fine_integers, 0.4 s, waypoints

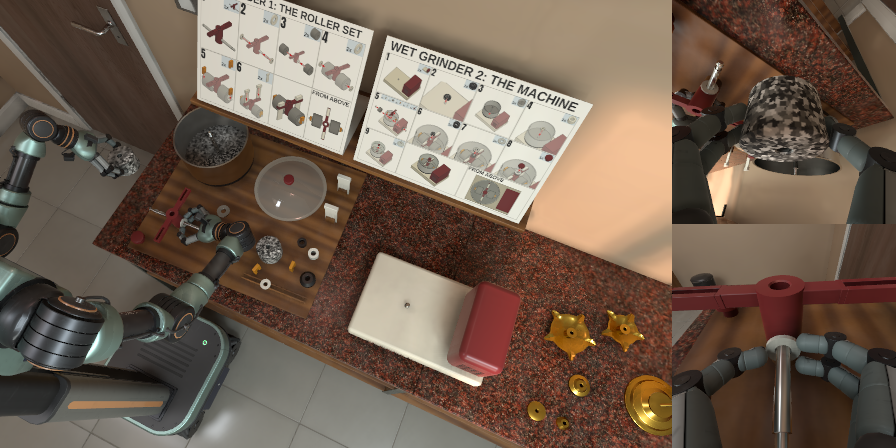R 443 -43 45, -5 93 -36, 100 6 0, 24, tips 0 -23 129, 12 19 131, -12 18 131. L 512 172 171, 27 -43 -86, 79 61 -6, 68, tips 0 44 145, 12 -40 142, -12 -42 143. Base. Camera 165 -695 1300, 35 16 -92, 41 -91 0
44303,-4345,4521,-14231,-15033,-9783,2398,0,-2294,12949,1151,1871,13065,-1152,1758,13053,51184,17249,17112,11487,24016,-3846,6771,0,4380,14464,1152,-4047,14219,-1152,-4156,14272,0,0,0

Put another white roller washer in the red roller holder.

44265,-4316,4526,-14232,-15042,-9785,3601,0,-2958,12949,1152,2643,13069,-1151,2563,13053,51129,17293,17303,11483,24002,-3850,5312,0,1006,13659,1151,-1659,13763,-1151,-1676,13806,-4,13,5
